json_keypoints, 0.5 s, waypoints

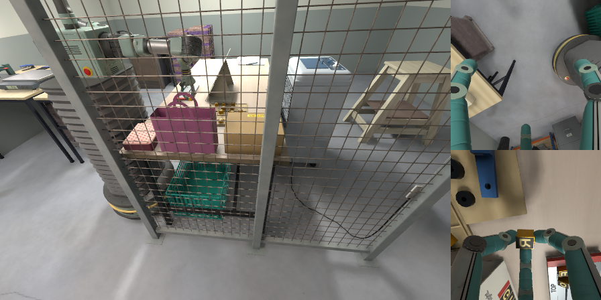R 241 -451 71, 0 -1 -100, 60 80 -1, 19, tips 0 -22 146, 18 10 145, -10 5 143. L 468 413 270, 0 0 -100, 0 -100 0, 142, tips 0 82 147, 71 -41 147, -71 -41 147. Base. Camera -905 -906 579, 76 16 -63, 17 -98 -5
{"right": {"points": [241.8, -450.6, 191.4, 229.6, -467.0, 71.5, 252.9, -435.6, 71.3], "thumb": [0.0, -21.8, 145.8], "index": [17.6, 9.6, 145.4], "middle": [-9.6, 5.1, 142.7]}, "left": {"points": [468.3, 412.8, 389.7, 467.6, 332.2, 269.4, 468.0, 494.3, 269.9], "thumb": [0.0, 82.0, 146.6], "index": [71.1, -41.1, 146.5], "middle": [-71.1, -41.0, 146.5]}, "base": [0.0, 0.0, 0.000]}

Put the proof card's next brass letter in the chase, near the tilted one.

{"right": {"points": [381.4, -380.6, 187.4, 374.7, -391.1, 67.4, 386.3, -369.9, 67.4], "thumb": [0.0, -6.2, 138.7], "index": [3.6, -7.1, 134.6], "middle": [-4.9, 1.1, 139.7]}, "left": {"points": [468.2, 413.1, 389.7, 467.6, 332.4, 269.4, 468.0, 494.5, 269.9]}}
